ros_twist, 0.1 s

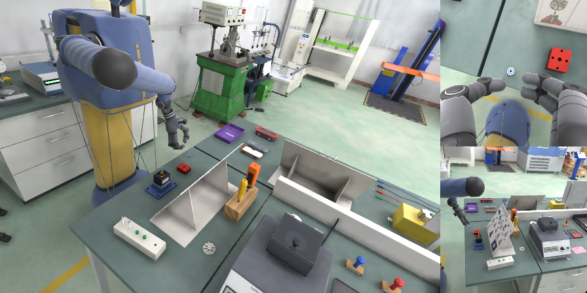R 536 21 80, 38 22 -90, 26 -96 -13, 27, tips 0 -25 158, 15 24 160, -15 24 160. Base. Camera 1223 -785 826, -41 72 -57, 80 57 15

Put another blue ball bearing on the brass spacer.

twist: {linear: {x: -0.005, y: 0.017, z: -0.019}, angular: {x: 0.04, y: -0.03, z: -0.01}}
gripper: {position: 0.027}
thumb: {thumb_x: 0.000, thumb_y: 0.000, thumb_z: 0.000}
index: {index_x: 0.000, index_y: 0.000, index_z: 0.000}
middle: {middle_x: 0.000, middle_y: 0.000, middle_z: 0.000}
cmd_vel: {linear: {x: 0.000, y: -0.001}, angular: {z: -0.01}}
